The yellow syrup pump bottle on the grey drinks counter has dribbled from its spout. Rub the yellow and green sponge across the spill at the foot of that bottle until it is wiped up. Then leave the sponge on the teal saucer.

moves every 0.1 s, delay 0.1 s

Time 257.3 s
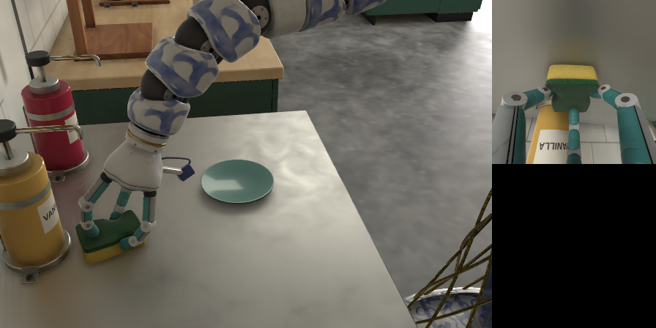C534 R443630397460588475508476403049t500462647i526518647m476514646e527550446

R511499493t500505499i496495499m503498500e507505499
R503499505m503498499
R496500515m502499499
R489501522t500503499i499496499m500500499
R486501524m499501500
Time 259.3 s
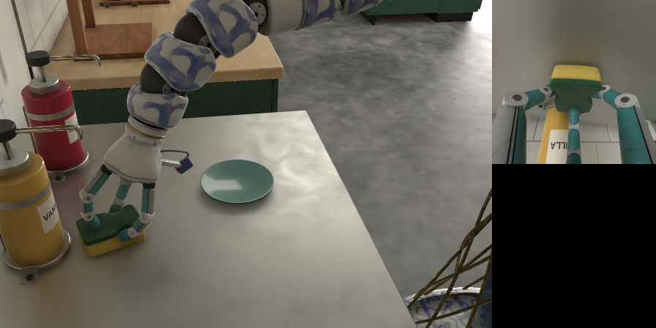C534 R441630403460588475508476403047t500464647i526519647m477513646e527552450

R508500476e504489474
R515500467
R519500465
R518499476t500503499
R514499492
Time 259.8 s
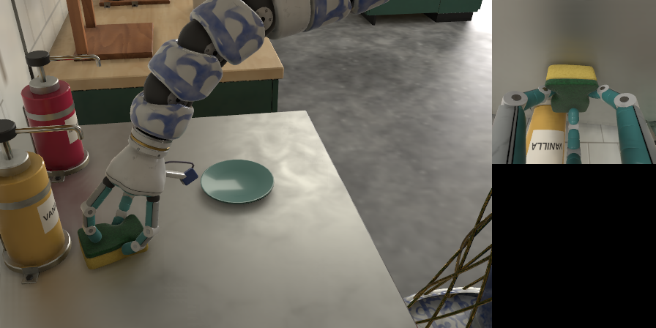C534 R444630394460588475508476403047t500462647i525517647m476513646e528549443

R504500510
R495499522
R493501522500500500500t500504499m501500500
hold
Ri498495499
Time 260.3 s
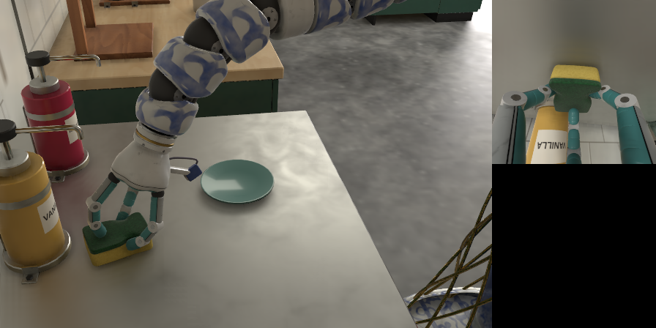C534 R445630398460588475508476403047t500463646i525519647m477513646e530552447

R500500501t500502500
hold
hold
Ri499495499
R501499501
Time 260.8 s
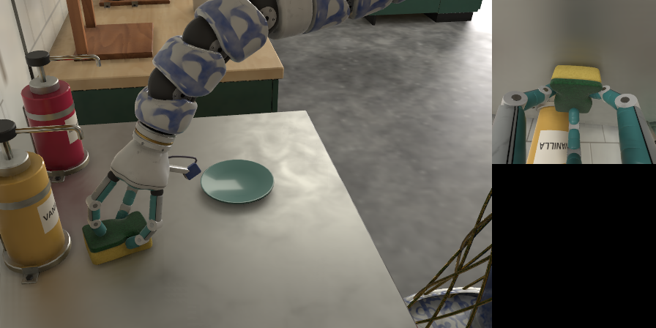C534 R445630399460588475508476403047t500464647i525519647m477513646e529552448

R504495503
R507489506
R512483509
R515477511m499500500
R521478516e507505538
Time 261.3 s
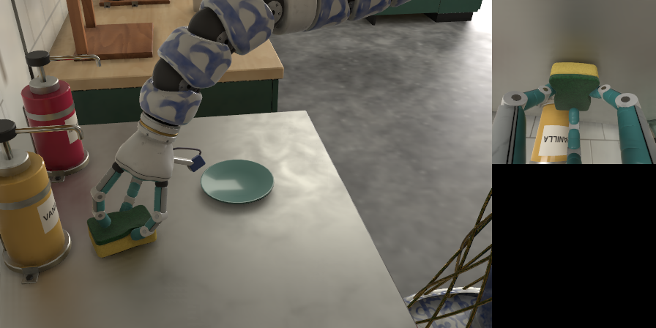C534 R447626401460588475508477403048t500463647i527518647m477513646e530554453

R525480520
R530485523500500499500
R533488526i497495499m501500500
R537493529
R540495533500501498500
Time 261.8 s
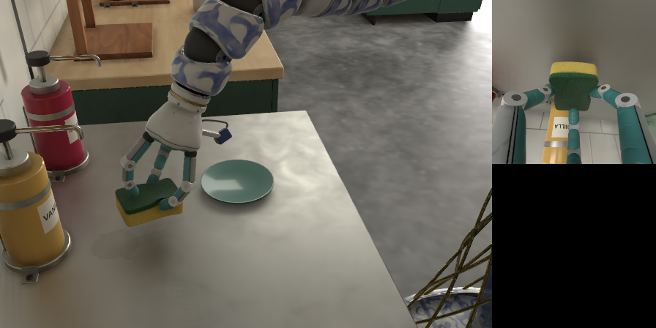C534 R458619410460588476507477403048t500463647i527518647m477513646e534557471

R541498535e511504555
R542500535i497496499
R542502535501500498500
R542503535501500498500
R540505534i498496499
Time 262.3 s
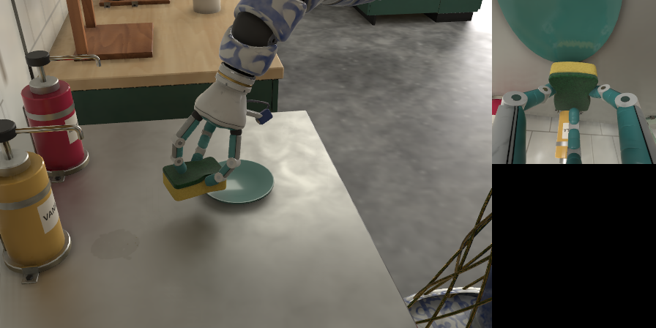C534 R475618425460589477506478403048t500463647i527518647m477513646e540559494

R536506530500501498500m499500500
R531508526
R523507520
R517506514
R511504508
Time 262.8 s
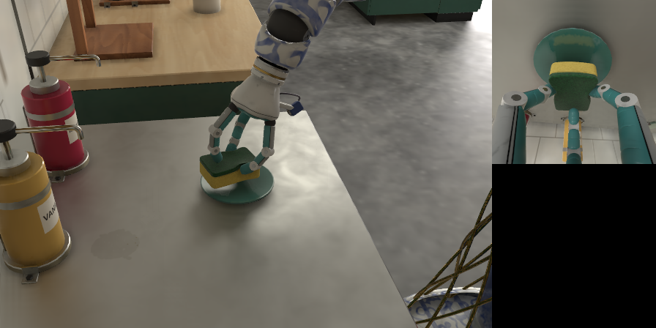C534 R489621436461589478504478403048t500463647i527518647m477513646e548561509

Ri497496499m501500500
R503501501500500499500
hold
hold
hold
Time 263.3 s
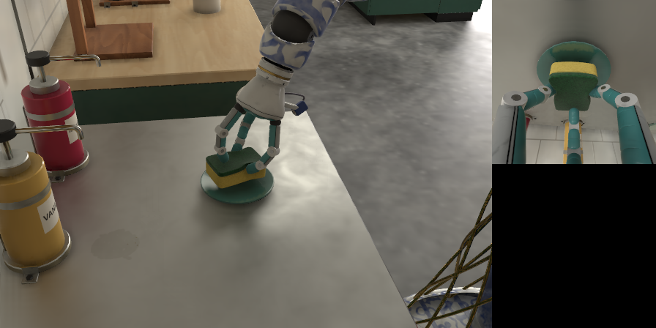C534 R490622438462590478504478403048t500463647i527518647m477513646e549562511

R501504499501500500500m499500500
R501508499e500501499
R502510499e500502499
R502509498
R502506498
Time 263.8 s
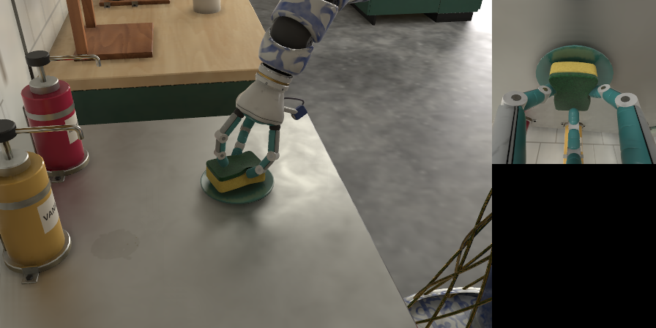C534 R491625438462590479504478402048t500463647i527518647m477513646e549562511

R502504498
R502502498m501500500
hold
R501500498
hold
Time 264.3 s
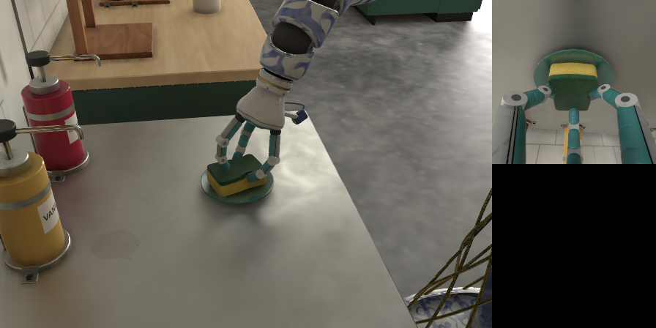C534 R491627438462590478504478402048t500463647i527518647m477513646e550563511

hold
Rm499500500
Rt500502499i498497499
R501498499t500496500i505500500m492505501
R501498498t500485501i517508501m480512502
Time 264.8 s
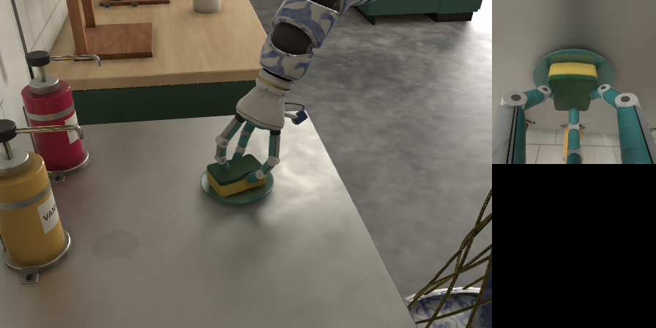C534 R491627438462590478504478402049t500462647i527518647m476513646e549563511

R501497498t500478500i525512500m472516501
Rt500480499i523511499m477513499
R502497499t500489499i513507498
Ri505503499
R501497499t500501500
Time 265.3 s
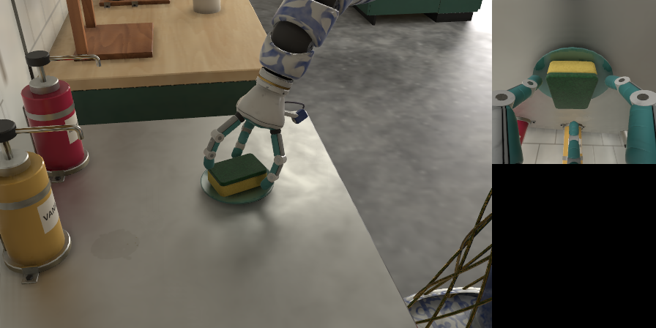C534 R491626437462590478504478402107t500437647i553531647m448530647e549563511

R501497499t500501500
R502492500
R504487501
R505480502
R507476504
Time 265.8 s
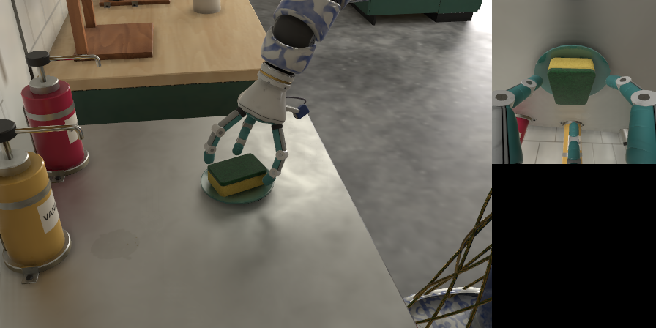C534 R491623437462590478504478403108t500438647i554531647m446531646e549562511

R511469506
R517463508
R522459511500500499500
R526460514501500498500e502481516
R525464513
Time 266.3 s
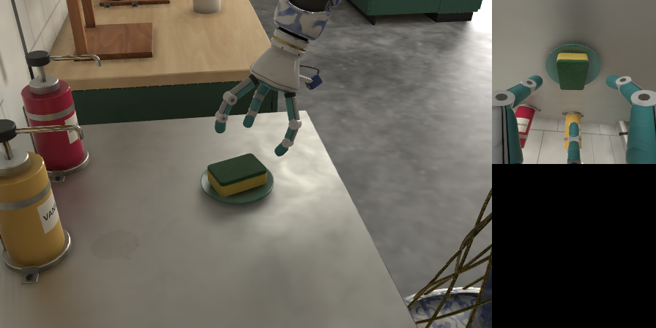C534 R497609441462590478504478402108t500438647i554531647m446531646e550556515

R521471511
R513482507
hold
hold
hold
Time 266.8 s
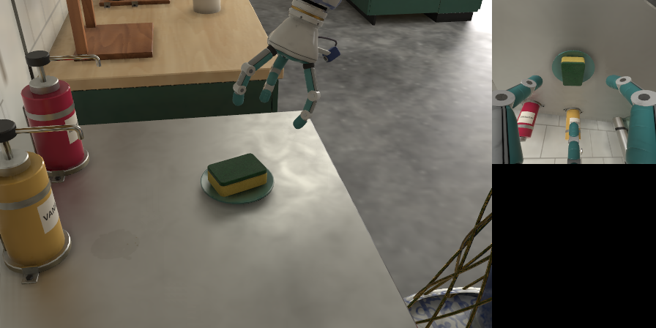C534 R504600445463590479504479402108t500438647i554531647m446531646e551552520

hold
hold
hold
R502499498
hold
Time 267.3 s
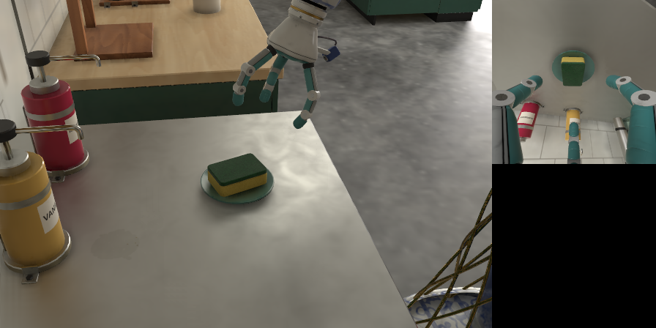C534 R504599445463591479504479402108t500438647i554531647m446531646e551552520

hold
hold
hold
hold
hold
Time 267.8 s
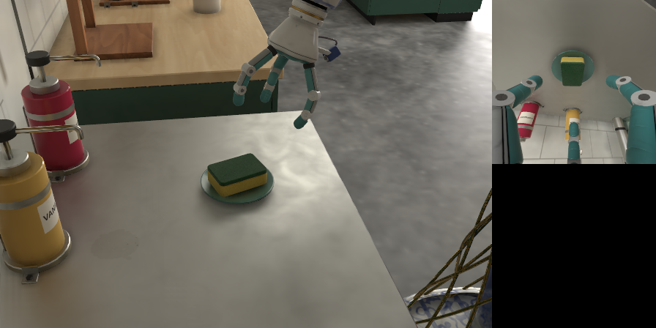C534 R504599444463591479504479402108t500438647i554531647m446531646e551552519

hold
hold
hold
hold
hold
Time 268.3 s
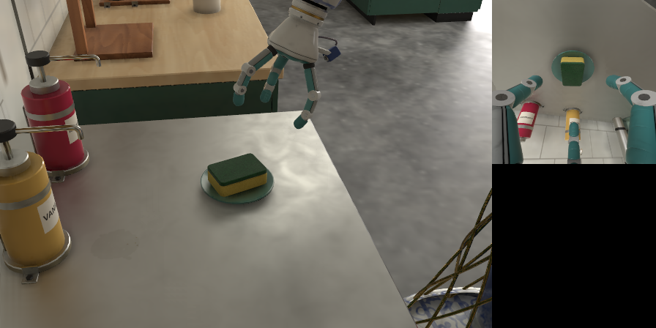C534 R504599444463591479504479402108t500438647i554531647m446531646e551552519

hold
hold
hold
hold
hold
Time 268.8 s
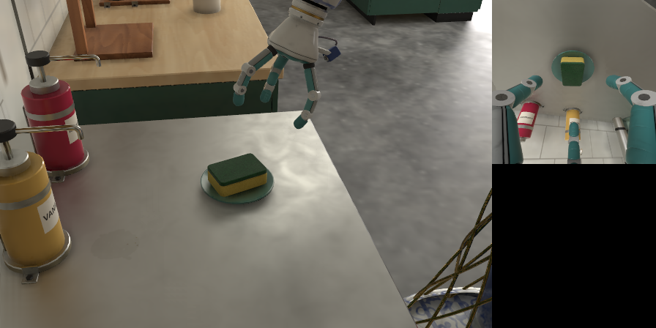C534 R504599444463591479504479402108t500438647i554531647m446531646e551552519

done
